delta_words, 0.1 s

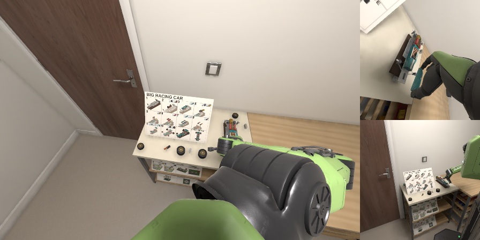R 308 678 317, 47 86 -19, 39 0 92, 48, tips 14 4 124, 15 89 126, 6 45 63, -10 43 56. Base. Head -38 52. Camera 802, 0 79 61, 100 0 0

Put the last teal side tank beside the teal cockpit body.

R left 2 down 7 away 33 ccw 4 close 15t501521499i501478499m500500500r500500500 B500500500
